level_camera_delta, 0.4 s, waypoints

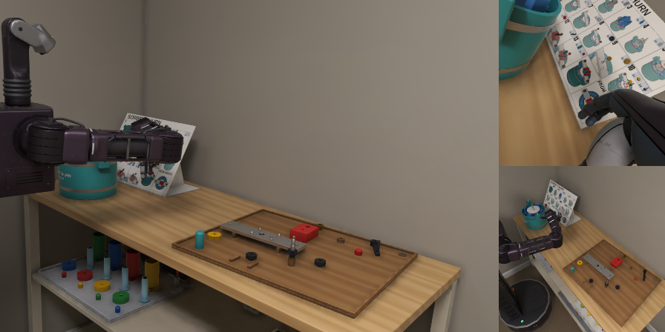R -339 429 1640, 2 100 1, 1 -1 100, 67, tips 13 0 105, 20 80 105, 5 79 105, -8 34 56, -18 32 50. Base. Camera 547, 2 22 97, 100 -7 0

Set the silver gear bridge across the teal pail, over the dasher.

R633516403500523501503t500498500i500501500m500501500r500500499l500500500 B500500500
